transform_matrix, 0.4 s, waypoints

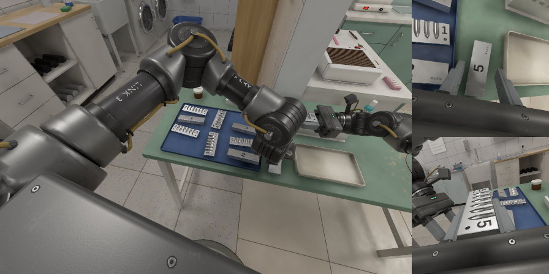R 615 -101 163, -26 97 0, 97 26 0, 40. L 517 -74 73, 55 -23 -81, 0 -96 27, 52. Camera 121 28 566, 58 24 -78, 38 -93 0
right matrix: -0.001 0.966 -0.260 0.615 0.002 0.260 0.966 -0.101 1.000 0.001 -0.002 0.163; gripper: 0.040
left matrix: 0.838 -0.002 0.545 0.517 0.148 -0.961 -0.232 -0.074 0.525 0.275 -0.806 0.073; gripper: 0.052

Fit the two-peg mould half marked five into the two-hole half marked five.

right matrix: -0.001 0.966 -0.260 0.615 0.002 0.260 0.966 -0.101 1.000 0.000 -0.002 0.163; gripper: 0.030
left matrix: 0.835 0.018 0.550 0.529 0.166 -0.961 -0.220 -0.088 0.525 0.275 -0.806 0.025
